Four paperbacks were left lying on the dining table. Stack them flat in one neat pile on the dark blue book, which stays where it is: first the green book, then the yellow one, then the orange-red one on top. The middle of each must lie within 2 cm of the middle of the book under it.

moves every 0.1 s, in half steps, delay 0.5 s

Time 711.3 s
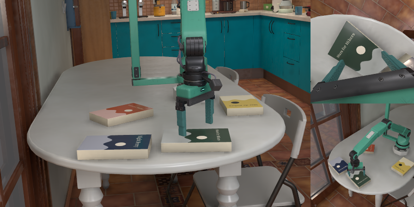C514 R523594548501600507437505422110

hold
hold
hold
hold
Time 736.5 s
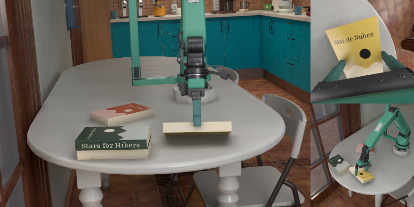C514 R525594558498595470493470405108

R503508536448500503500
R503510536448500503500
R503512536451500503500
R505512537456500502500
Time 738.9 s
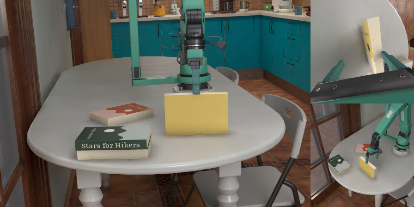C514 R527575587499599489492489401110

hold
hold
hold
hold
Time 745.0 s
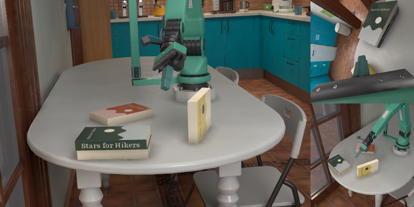C514 R503567564483569430444552565000

R591498539582432506540
R584514537575436504525
R569528531562446501500
R546528522541464500500
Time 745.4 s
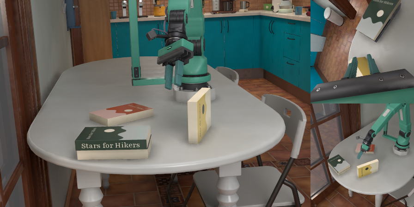C514 R510566567489583445432534565039

hold
R511508507
hold
R501502502
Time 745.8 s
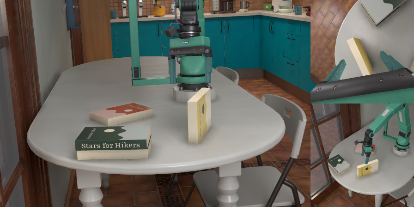C514 R523566572498598482411507545103

hold
R500506500500500500482
R500526500
R500548500500500500469
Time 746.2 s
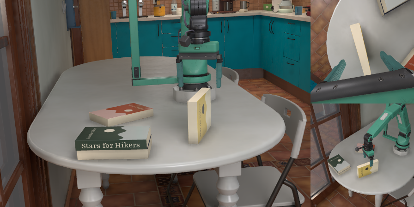C514 R529569575500600500405500532103

R500564500
R500564500500500500494
R500550500
R500534500500500500460
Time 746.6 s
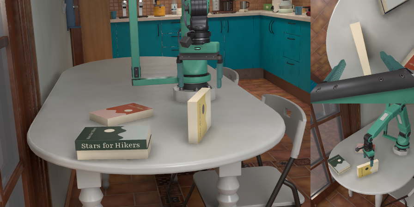C514 R529570575500600500405500531093

R500518500500500500460
R500508500500500500460
R500502500500500500472
hold
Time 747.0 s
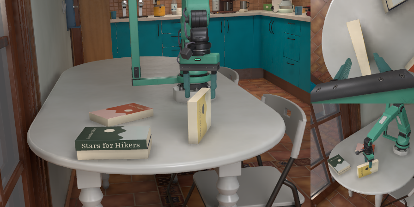C514 R529580575500600500405500531066

R500502500
hold
R500500500500496500500
R500500500496490501500
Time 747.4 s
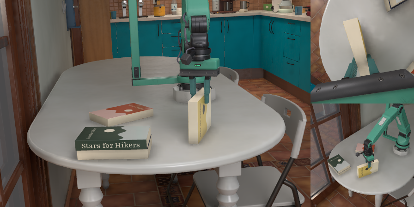C514 R529582575500600500405500531028

R500500497480482501500
R499502496463476505500
R499502493445472506500
R499502493439470508500
R499502496454470509500
R497494497469474510500
R497466497480490504500
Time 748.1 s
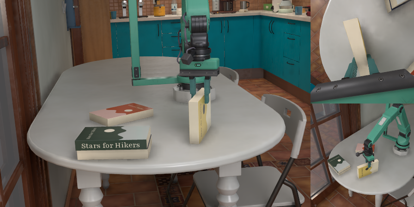C514 R529582575500600498404500528028

R492438493477510498500
R473420483470536488500
R453422477464556481500
R429442470459570474500
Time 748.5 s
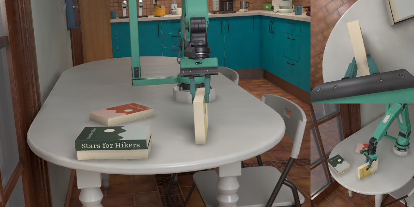C514 R529582574499596471401503514028

R414462464455574470500
R403480463454574468500
R396490461450572466500
R392496462448570465500
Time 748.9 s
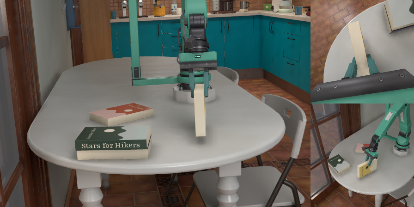C514 R527574572497590457402505517028

R389500461447568463500
R386502461446566462500
R383504461442562460500
R380508460439560459500
